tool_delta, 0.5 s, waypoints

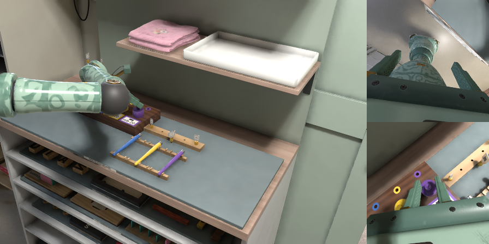R -140 641 1178, 64 68 36, 49 0 -87, 30. L -672 396 1066, 0 100 0, 99 0 -11, 110. Base. Camera 1609, 2 52 85, 100 -5 0

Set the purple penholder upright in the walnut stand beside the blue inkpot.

R479657483517444472500 L499500500 B500500500
